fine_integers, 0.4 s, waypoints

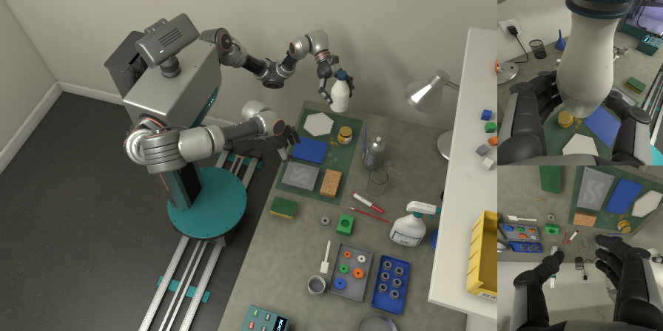R 516 -50 321, 38 23 -89, -40 91 6, 48, tips 0 -34 145, 23 32 147, 0 32 147, -23 32 147. L 581 268 283, 66 -62 -43, -69 -73 0, 59, tips 0 42 145, 23 -32 146, 0 -35 147, -23 -33 147. Base. Camera 840 -827 1551, -30 45 -84, 90 43 -9
51587,-4981,32122,-5313,26446,2113,4807,0,-3377,14478,2303,3215,14664,0,3200,14660,-2303,3227,14670,58125,26849,28329,22033,-8766,13866,5869,0,4158,14485,2303,-3187,14635,0,-3481,14673,-2303,-3319,14658,0,0,0

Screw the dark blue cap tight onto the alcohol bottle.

51564,-4991,32137,-5313,26443,2115,4768,0,-3380,14472,2303,3189,14685,0,3266,14663,-2303,3263,14637,58089,26838,28386,22027,-8767,13871,4381,0,1781,14069,2303,-1957,14397,0,-2147,14433,-2303,-2019,14443,-185,1706,-1008
